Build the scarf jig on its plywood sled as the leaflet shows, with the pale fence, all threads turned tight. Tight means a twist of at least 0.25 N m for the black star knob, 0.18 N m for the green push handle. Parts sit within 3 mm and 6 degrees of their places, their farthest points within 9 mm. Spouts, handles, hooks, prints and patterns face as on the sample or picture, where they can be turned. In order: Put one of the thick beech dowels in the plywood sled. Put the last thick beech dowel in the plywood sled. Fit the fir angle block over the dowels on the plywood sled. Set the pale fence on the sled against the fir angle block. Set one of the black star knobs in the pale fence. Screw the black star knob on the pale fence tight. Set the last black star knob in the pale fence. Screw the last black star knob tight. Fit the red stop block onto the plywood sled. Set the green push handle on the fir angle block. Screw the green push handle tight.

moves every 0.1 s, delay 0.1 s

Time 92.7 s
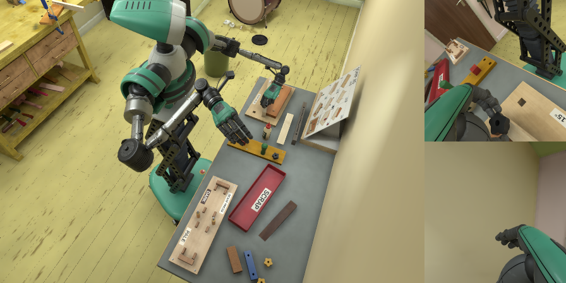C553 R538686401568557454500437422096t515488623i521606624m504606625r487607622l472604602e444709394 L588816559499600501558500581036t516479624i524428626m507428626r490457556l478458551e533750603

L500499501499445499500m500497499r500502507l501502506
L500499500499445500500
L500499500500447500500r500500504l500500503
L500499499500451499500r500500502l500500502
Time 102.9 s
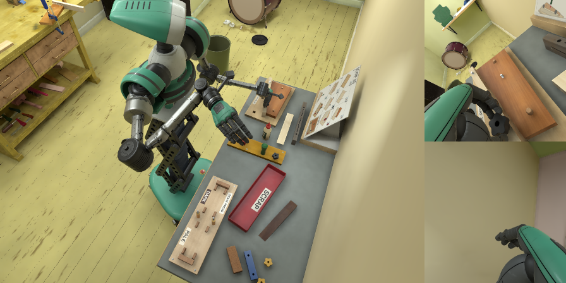C553 R538686401568557454500437422096t515488623i521606624m504606625r487607622l472604602e444709394 L588816559500600500451500413030t515476624i524432625m506432625r490460565l479461559e504778579

L500499500500553500500r500500497l501500497
L500499500499553500500r500500497l501499498e488476558
L500499500499554500500i499506499l501499498
L500499500499554500500m500505498r500500497l500500498
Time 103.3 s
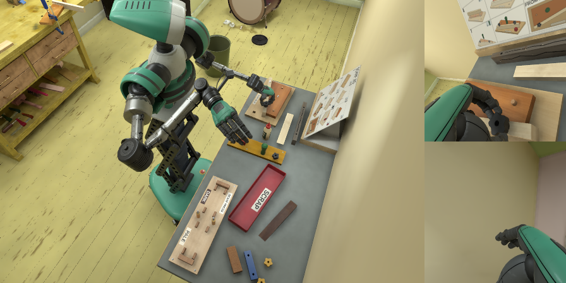C553 R537686401568557454500437422096t515488623i521606624m504606625r487607622l472604602e444709394 L588816559499600500404499472028t516475624i524432625m506432625r490460561l479460556e498772602

L500499500499553500500
L500500500499552500500r500499497l500500498
L499500500499550500500
L500499500499546501500
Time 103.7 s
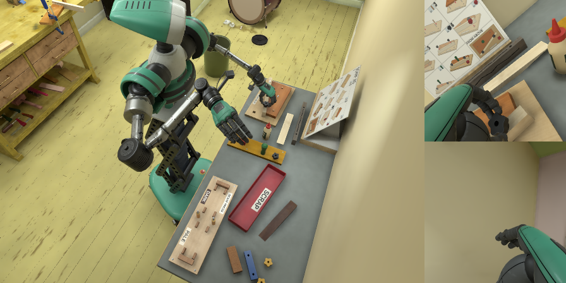C553 R537686401568557453500437422096t515488623i521606624m504606625r487607622l472604602e444709394 L588816559499600500411499546028t515475624i524432625m506432625r490459558l479460553e502754622

L501499501499542501500r500499498l500499498
L501499502499541500500
L501499502500543500500
L501499501500546500500t500490498r499499499l500499499
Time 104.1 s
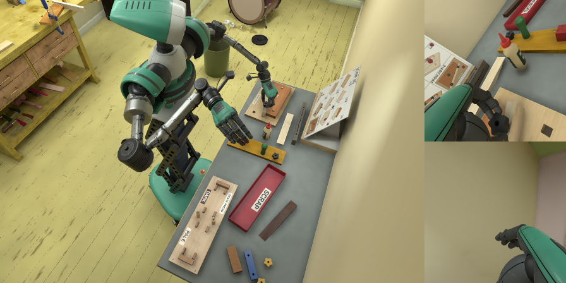C553 R537686401567557453500437422096t515488623i521606624m504606625r487607622l472604602e444709394 L588816559499600500455499589028t516475624i524432625m506432625r490458556l478459551e513741627

L501500500499549501500
L501500500499552501500
L501499500500554501500
L501499500500554500500
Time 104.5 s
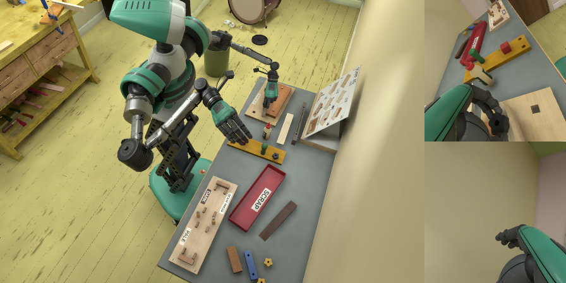C553 R537686401568557453500437422096t515488623i521606624m504606625r487607622l472604602e444709394 L588816559499600500525501597028t516475624i524432625m506432625r490457556l478458550e522748616

L501499500500547500500e532498464
L500499500501539500500
L500499500501527500500t498491498r500499500
L501499500501517501500
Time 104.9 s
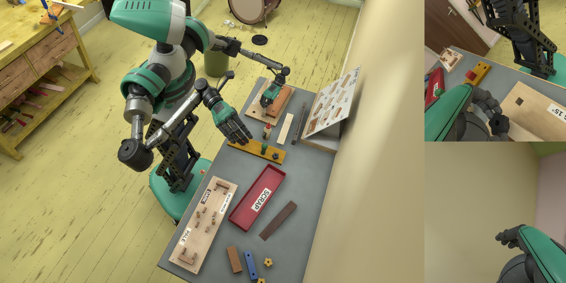C553 R537686401568557453500437422096t515488623i521606624m504606625r487607622l472604602e444709394 L588816559500600499577501563028t516475624i524432625m506432625r490457556l478458550e535749602

L501499500501508501500
L501499500501503500500
hold
hold
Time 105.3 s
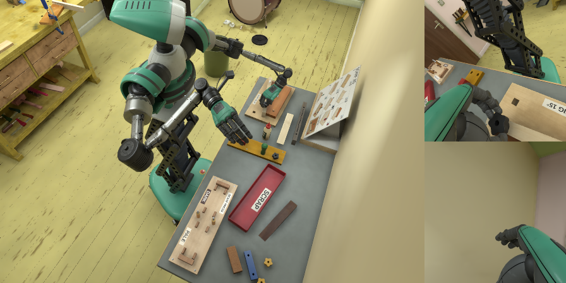C553 R537686401568557453500437422096t515488623i521606624m504606625r487607622l472604602e444709394 L588816559499600500584501555028t515475624i524432625m506432625r490457556l478458550e537748598

L500499500500498500500t500495499i500504499m500503499
L500499500500496500500t500499500i500501500m500501500
L500499500500490500500t500501500i500499500m500499500
L500500500500481500500t500501500i499498500m500498500
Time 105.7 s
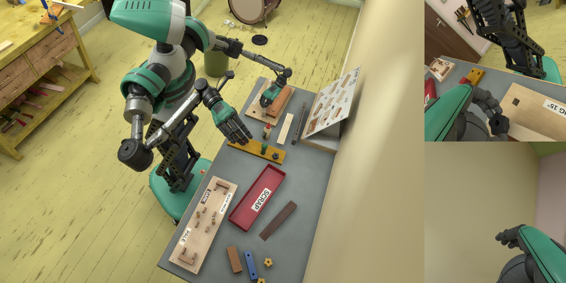C553 R537686401568557453500437422096t515488623i521606624m504606625r487607622l472604602e444709394 L588816559499600500581501558030t515476624i524431626m506431625r490457556l478458550e537748598

L500500500500466500500t500502500i499498500m500498500
L499500501500453500500t500503500i500497500m500497500
L499500501500447500500t500506500i500492500m500494500r500501502l500501501e468492544
L499499501500447500500i500494500r500502506l501502505
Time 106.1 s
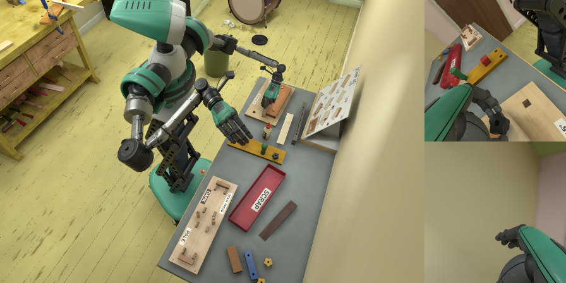C553 R538686401568557454500437422096t515488623i521606624m504606625r487607622l472604602e444709394 L588816559499600501549500587034t515478624i524429626m506429625r490457556l478458550e529749608

L499499500500447499500r500501504l500502504
L500500500500448499500m501499500r500503504l501501506
L500500500499453499500r500502504
L499500499499458499500l501501504e486485516
